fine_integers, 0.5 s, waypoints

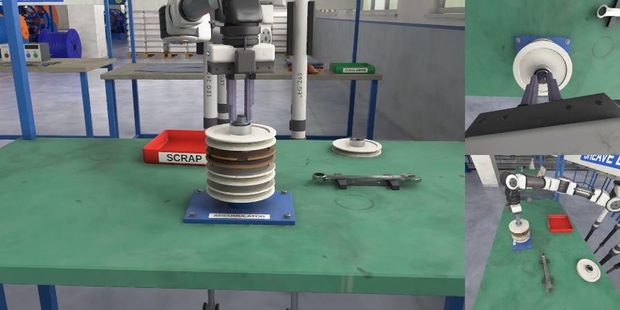R 871 44 188, 0 0 -100, -34 94 0, 18. Base. Camera 1656 139 358, -94 -13 -30, -14 99 -1
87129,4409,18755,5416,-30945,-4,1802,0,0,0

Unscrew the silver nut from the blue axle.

87153,4525,18768,22018,-22402,5,0,2,5,1
